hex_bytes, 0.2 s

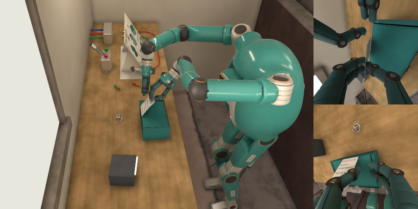R -42 977 1204, -7 94 -34, 8 35 94, 14, tips 0 -16 146, 12 15 146, -12 14 146. L 5 952 1126, -64 69 -35, 71 70 8, 0, tips 0 6 145, 12 -7 147, -12 -7 146. Base. Camera 1129, 2 66 75, 100 -2 0

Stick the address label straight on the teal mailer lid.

800800800800800800E3C8008008008008008008008008008009147F4800800800FFF800800800800800800800800800800800800
